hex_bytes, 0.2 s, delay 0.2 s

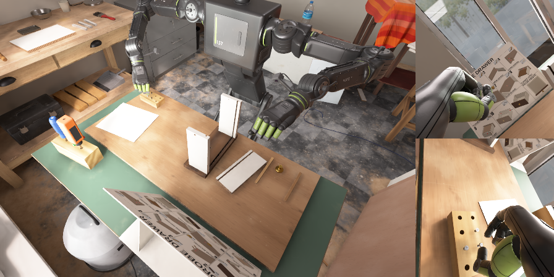R -296 705 945, -1 100 0, 29 0 -96, 9, tips 18 30 107, 18 64 108, 6 43 75, -10 40 66, -22 39 59. L 148 491 436, -39 87 -31, 68 50 54, 0, tips 35 -65 102, 21 -42 64, 6 -40 64, -10 -38 58, -22 -37 54. Base. Camera 1594, 1 74 67, 100 -1 0

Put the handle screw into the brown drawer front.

7E78168738038027E2E89800800800800800800800800800800800800800800800800800800800800800FFF800800800800800800800800800800800800800800800800800800
